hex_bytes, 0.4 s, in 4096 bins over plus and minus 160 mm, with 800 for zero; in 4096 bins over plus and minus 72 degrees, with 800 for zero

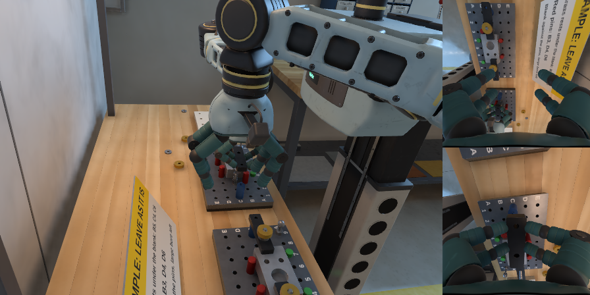R 81 413 634, -1 100 0, -100 -1 -8, 19, tips 19 -17 108, 19 18 108, -19 18 108, -19 -17 108. L 41 266 380, 0 100 0, -99 0 -17, 64, tips 19 40 124, 19 -39 124, -19 -40 124, -19 40 124. Base. Camera 516, 4 50 87, 100 -9 0

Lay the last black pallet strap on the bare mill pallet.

8017EB8738018067DFF5D8008008008008008008008008008008008008008008008008008006E0800800800800800800800800800800800800800800800
